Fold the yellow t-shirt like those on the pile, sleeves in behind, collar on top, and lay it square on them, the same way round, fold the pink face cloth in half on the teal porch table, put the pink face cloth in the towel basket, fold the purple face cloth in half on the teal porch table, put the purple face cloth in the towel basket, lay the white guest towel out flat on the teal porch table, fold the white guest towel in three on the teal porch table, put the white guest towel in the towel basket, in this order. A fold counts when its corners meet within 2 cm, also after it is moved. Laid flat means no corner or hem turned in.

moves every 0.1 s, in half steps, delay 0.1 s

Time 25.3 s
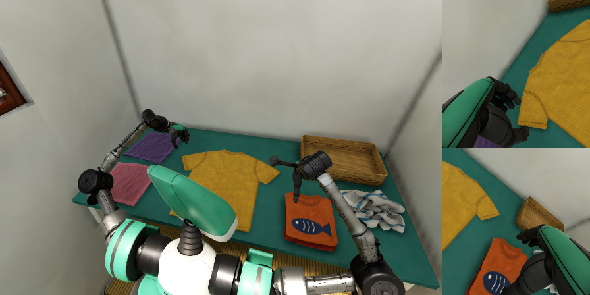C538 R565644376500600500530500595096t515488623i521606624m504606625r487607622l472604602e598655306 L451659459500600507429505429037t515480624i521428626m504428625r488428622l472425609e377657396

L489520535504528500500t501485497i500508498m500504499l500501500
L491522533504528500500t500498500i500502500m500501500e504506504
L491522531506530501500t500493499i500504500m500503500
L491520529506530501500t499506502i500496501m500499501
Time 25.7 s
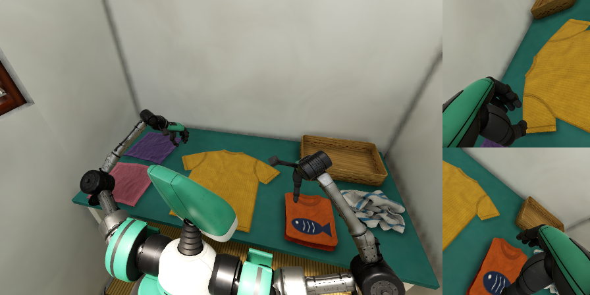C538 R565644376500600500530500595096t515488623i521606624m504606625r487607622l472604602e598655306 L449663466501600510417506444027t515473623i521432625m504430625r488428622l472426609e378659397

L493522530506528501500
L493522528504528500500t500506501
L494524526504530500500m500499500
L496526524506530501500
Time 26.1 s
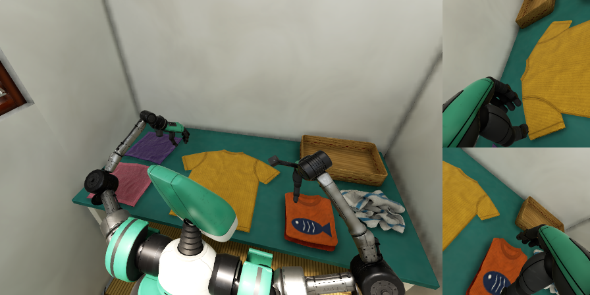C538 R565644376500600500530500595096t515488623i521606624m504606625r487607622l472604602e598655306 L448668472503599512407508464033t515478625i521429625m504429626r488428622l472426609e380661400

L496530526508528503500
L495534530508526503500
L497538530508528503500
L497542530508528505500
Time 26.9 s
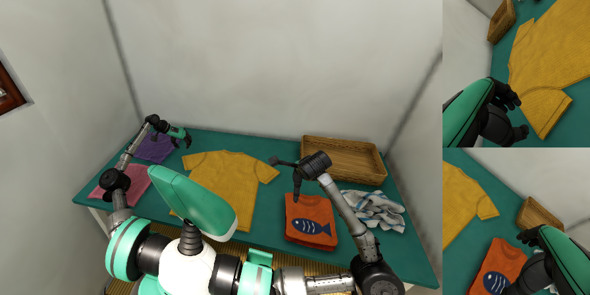C538 R565644376500600500530500595096t515488623i521606624m504606625r487607622l472604602e598655306 L447685484506597522400504506034t515478625i521429625m504429625r488428622l472426609e390667407

L499540516508526503500e519504508
L499536512508522505500e517502508
L501526508508516503500
L502520504504512502500
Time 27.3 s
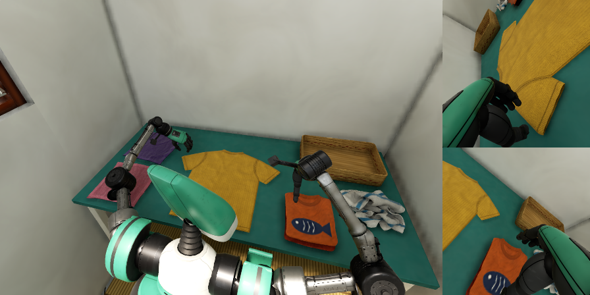C538 R565644376500600500530500595096t515488623i521606624m504606625r487607622l472604602e598655306 L447693487508596526403502523034t515478625i521429625m504429625r488428622l472426609e394669409

L500510502502508502500
L500504500
hold
hold
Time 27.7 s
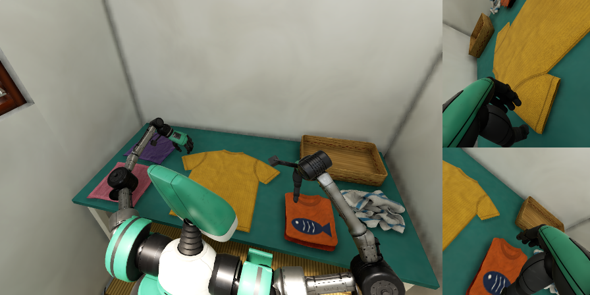C538 R565644376500600500530500595096t515488623i521606624m504606625r487607622l472604602e598655306 L447694488508596526404501526034t515478625i521429625m504429625r488428622l472426609e395669409

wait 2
R498498500
R490500503500498504500
R477506508499496508500
R465510515499492514500
R448514521496490522500
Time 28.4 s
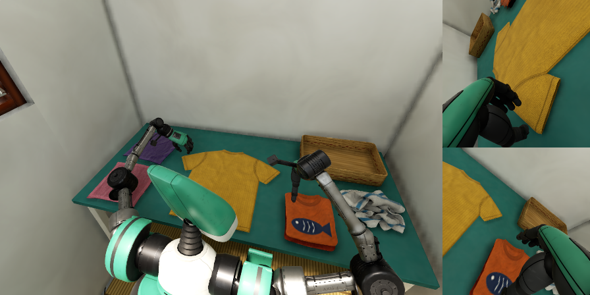C538 R562645377496600500528501596096t515488623i521606624m504606625r487607622l472604602e598654308 L447694488508596526404501526034t515478625i521429625m504429625r488428622l472426609e395669409

R432516524493488530500
R415518524491486537500
R400518521488486545500e498494524
R386516516481486553500e498494526
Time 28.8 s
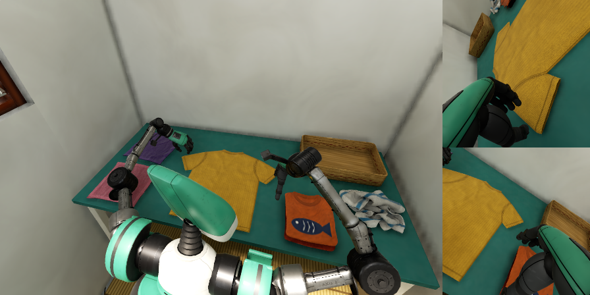C538 R545648382473596492517512598096t515488623i521606624m504606625r487607622l472604602e598653313 L447694488508596526404501526034t515478625i521429625m504429625r488428622l472426609e395669409

R377510509474490560500e497498534
R369502504468492567500e496502540
R365490500457496572500e494502548
R368476496445500577500e494504548
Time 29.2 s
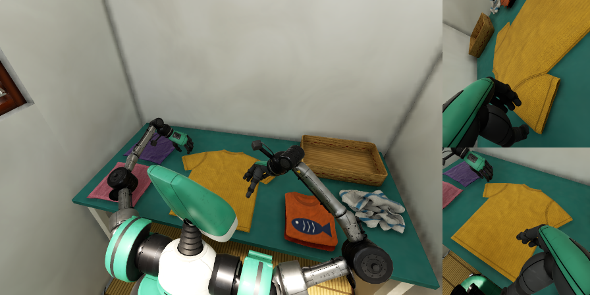C538 R517649383436572471498536593096t515488623i521606624m504606625r487607622l472604602e596652322 L447694488508596526404501526034t515478625i521429625m504429625r488428622l472426609e395669409

R374460497432506580500e493510550
R387446506420510583500e491516553
R402438521408514582500e489520555
R418438541394516579500e487526559
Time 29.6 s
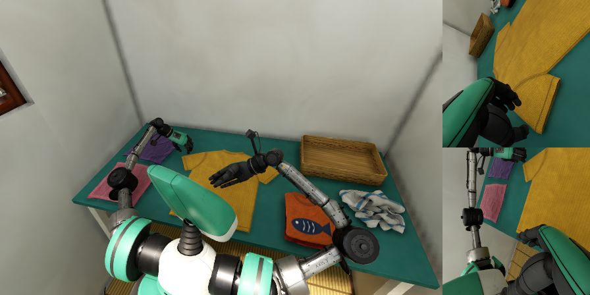C538 R489638382411504454470571564096t515488623i521606624m504606625r487607622l472604602e594655334 L447694488508596526404501526034t515478625i521429625m504429625r488428622l472426609e395669409

R434446562383516574500e485528559
R450464588371518567500e483536559
R462492609362518560500e479540558
R469526620354516555500e477544554
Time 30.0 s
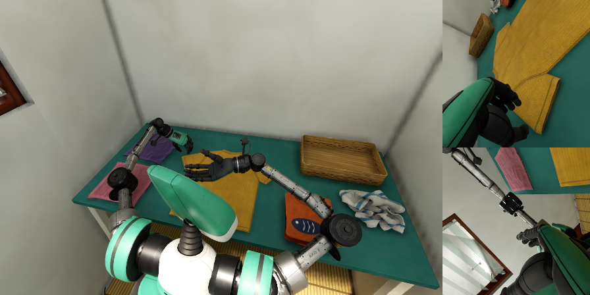C538 R476625399425434496434575500096t515488623i521606624m504606625r487607622l472604602e590662346 L447694488508596526404501526034t515478625i521429625m504429625r488428622l472426609e395669410

R469560622351514549500e473546554
R465584615350514543500e469538551
R463592599354516533500
R461586571367518524500
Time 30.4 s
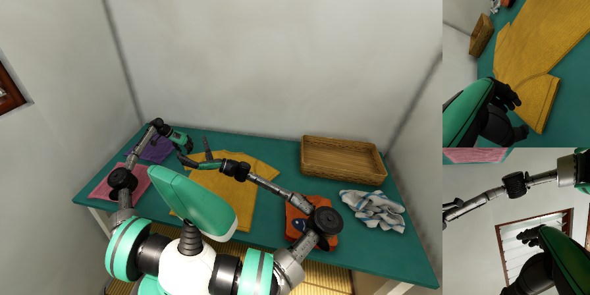C538 R470639427450454573414517452096t515488623i521606624m504606625r487607622l472604602e583668357 L447694488508596526404501526034t515478625i521429625m504429625r488428622l472426609e395669409

R462574543380520517500e462494539
R464564519391520510500e463484535
R464560497397518505500e461474531
R466560477403518501500e463474527
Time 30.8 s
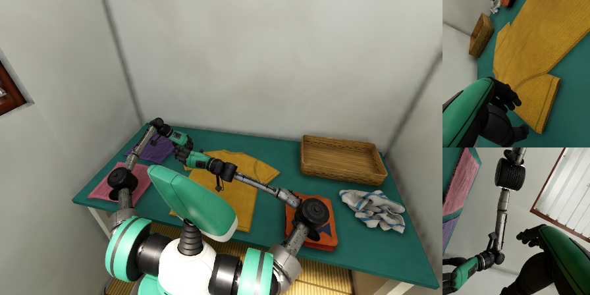C538 R461659436465533588408469475096t515488623i521606624m504606625r487607622l472604602e575666365 L447694488508596526404501526034t515478625i521429625m504429625r488428622l472426609e395669409

R470556459410518496500e462472525
R475556444416516492500e466478521
R480546434425514489500e466480519
R484540430433512486500
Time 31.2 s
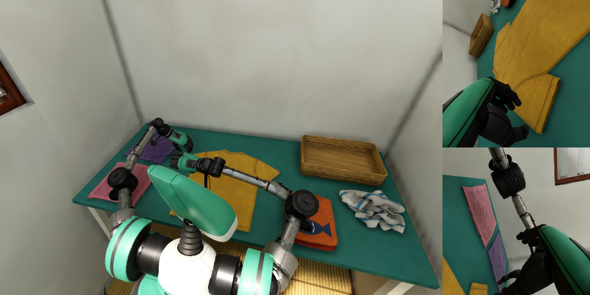C538 R456671425475577559406466504096t515488623i521606624m504606625r487607622l472604602e567661369 L447694488508596526404501526034t515478625i521429625m504429625r488428622l472426609e395669410

R488530431439512484500
R492524431447512485500
R498518436455510484500
R501514444463506485500
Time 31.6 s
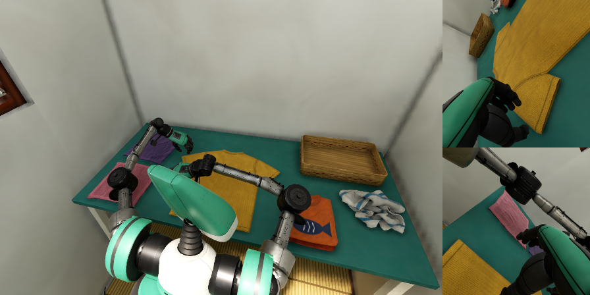C538 R455679409489597523404483523096t515488623i521606624m504606625r487607622l472604602e562657372 L447694488508596526404501526034t515478625i521429625m504429625r488428622l472426609e395669410

R502508454469506487500
R501504464477504490500
R500502474485502491500
R499502484
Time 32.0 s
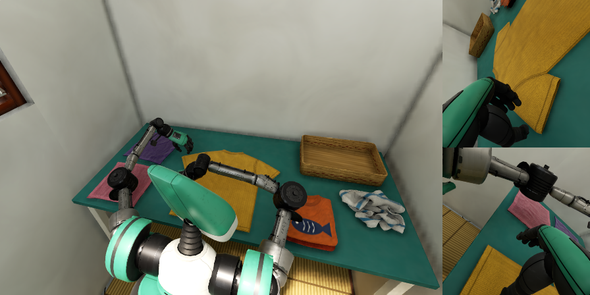C538 R456681399498600502404498529096t515488623i521606624m504606625r487607622l472604602e559655373 L447694488508596526404501526034t515478625i521429625m504429625r488428622l472426609e395669410

R501500494496500498500
hold
hold
hold
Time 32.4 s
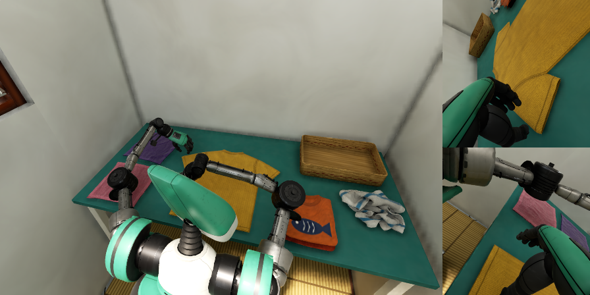C538 R456681398500600500404500529096t515488623i521606624m504606625r487607622l472604602e558655373 L447694488508596526404501526034t515478625i521429625m504429625r488428622l472426609e395669410

R498502500t500505501i500495501m500494500r500494500l500496502
R494506501t500511501i500489501m500489500r500489500l500492504
R492510501t500511501i500488501m500488500r500488500l500492504 L500502500
R490512503t500513500i500488500m500488500r500488500
R488516503t500512500i500489500m500488500r500488500l501494503 L500504500
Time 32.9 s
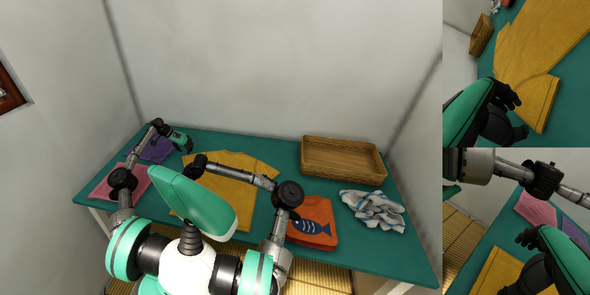C538 R454683398500600500404500529077t515501624i521592626m504593625r488593622l472596607e557656373 L447695488508596526404501526034t515478625i521429625m504429625r488428622l472426609e395669410

R484518503t500512500i500489500m500488500r500488500l501490503 L502504498
R484520503t500513500i500489500m500488500r500488500l500486502 L502504500
R486520503t500511500i500489500m500488500r500488500l500486501 L500504500500500498500
R486522503t500510500i500494500m500493500r500495500l500489500 L500506500
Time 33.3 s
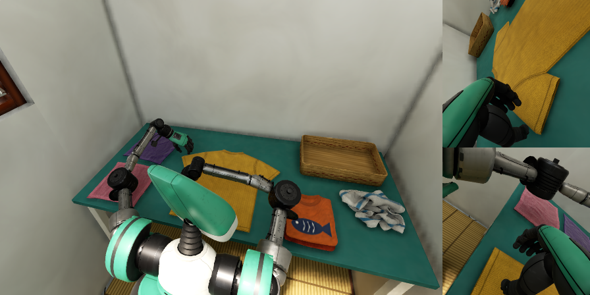C538 R451687399500600500404500529050t515515624i521579626m504579625r488579622l473583610e555657375 L447696488508596526403501526034t515478625i521429625m504429625r488428622l472426609e395670410

R486522503t500502500i500494500m500495500r500495500l500496500 L500506500
R488522501t500502500m500497500r500497500l500496500 L502506500
R490522501502498502500t500502500m500499500l500498500 L502508500
R490524501t501513498i500493499m500496499 L502508500
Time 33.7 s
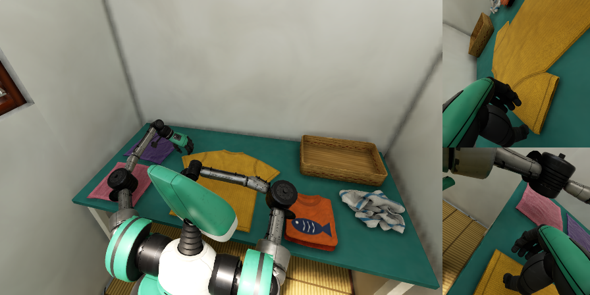C538 R448692400500600500404500529036t515521624i521572626m504572625r488572622l472574609e553659376 L447698488509596526404501526034t515478625i521429625m504429625r488428622l472426609e395671410

R492524499t500501500i500499500m500499500 L502510500
R496526500t500499500i500501500 L502512502
R498526500 L502512502
R498524500 L502514502
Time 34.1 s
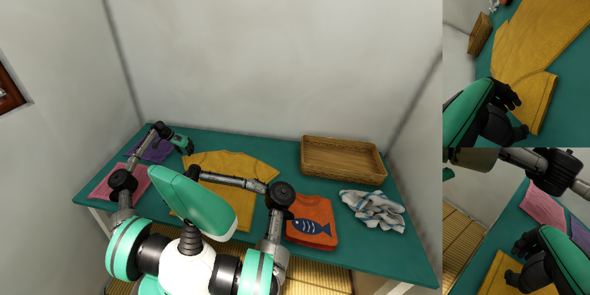C538 R447698400499600500404499528033t515523624i521571625m504571625r488572622l472574609e553662377 L447700489509596526404501526034t515478625i521429625m504429625r488428622l472426609e395672410

R498524500 L502514500
R498522498 L502514502
R498518498 L502512502
R500514500 L502510502
